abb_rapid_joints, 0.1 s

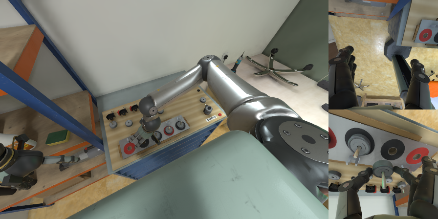R joints 81 26 -105 125 -71 -36 75, 408 -44 941, 29 15 -94, -36 93 4, 46, tips 0 -33 145, 23 89 139, 0 30 146, -23 90 140. L joints 137 68 -129 142 -81 14 -111, 347 314 1105, 0 0 -100, 0 -100 0, 126, tips 0 76 145, 23 -74 147, 0 -74 147, -23 -74 147. Torso joints 841. Base. Camera 120 -30 1557, 52 -25 -81, -43 -90 0
T_ROB_R: MoveAbsJ [80.8,26.1,-105.1,125.4,-71.4,-35.9,74.7], vmax, fine, tool0;
T_ROB_R: g_MoveTo 45.8;
T_ROB_R: Set_thumb [0.0,-33.2,144.6];
T_ROB_R: Set_index [23.0,88.8,139.4];
T_ROB_R: Set_middle [0.0,30.2,146.2];
T_ROB_R: Set_ring [-23.0,89.6,139.5];
T_ROB_L: MoveAbsJ [136.6,68.0,-129.4,141.7,-80.6,13.6,-111.0], vmax, fine, tool0;
T_ROB_L: g_MoveTo 126.1;
T_ROB_L: Set_thumb [0.0,75.7,144.9];
T_ROB_L: Set_index [23.0,-74.1,146.5];
T_ROB_L: Set_middle [0.0,-74.1,146.5];
T_ROB_L: Set_ring [-23.0,-74.1,146.5];
Set_torso [840.8];
Set_base [0.0,0.0,0.0];

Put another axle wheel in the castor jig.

T_ROB_R: MoveAbsJ [82.2,20.2,-107.7,125.6,-72.1,-36.3,81.7], vmax, fine, tool0;
T_ROB_R: g_MoveTo 31.0;
T_ROB_R: Set_thumb [0.0,-29.2,143.9];
T_ROB_R: Set_index [23.0,88.7,139.5];
T_ROB_R: Set_middle [0.0,24.1,144.8];
T_ROB_R: Set_ring [-23.0,94.2,135.5];
T_ROB_L: MoveAbsJ [137.2,67.9,-129.0,141.8,-80.9,14.4,-110.8], vmax, fine, tool0;
Set_torso [837.0];
